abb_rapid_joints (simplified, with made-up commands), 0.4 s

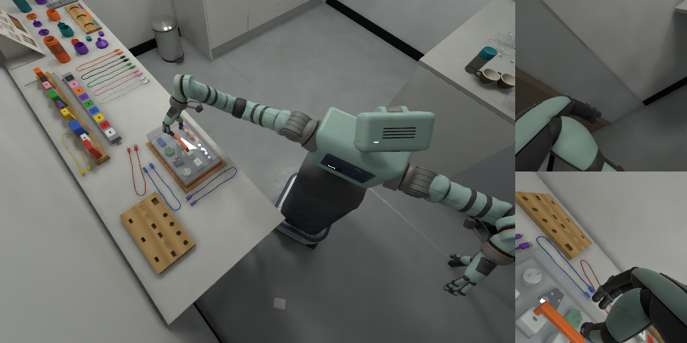R joints -7 66 72 92 109 -125 34, 296 -684 197, -2 -2 -100, 94 -35 -1, 28, tips 13 19 104, 20 59 105, 5 60 106. L joints -13 93 73 127 139 -117 79, 351 370 306, 0 0 -100, -100 0 0, 81, tips 13 10 103, 18 -89 104, 3 -90 105. Torso joints 165. Base. Camera 672 -149 1019, -41 -16 -90, -47 88 6
T_ROB_R: MoveAbsJ [-6.7,65.6,71.7,92.4,109.3,-125.4,34.5], v10, fine, tool0;
T_ROB_R: g_MoveTo 28.0;
T_ROB_R: Set_thumb [12.8,18.8,104.0];
T_ROB_R: Set_index [19.8,59.1,104.9];
T_ROB_R: Set_middle [5.3,59.6,105.6];
T_ROB_L: MoveAbsJ [-12.6,93.0,72.8,127.4,139.5,-117.4,78.5], v10, fine, tool0;
T_ROB_L: g_MoveTo 80.6;
T_ROB_L: Set_thumb [12.7,10.4,103.3];
T_ROB_L: Set_index [17.8,-89.1,104.3];
T_ROB_L: Set_middle [3.4,-89.6,105.2];
Set_torso [164.8];
Set_base [0.0,0.0,0.0];

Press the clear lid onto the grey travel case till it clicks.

Stop;
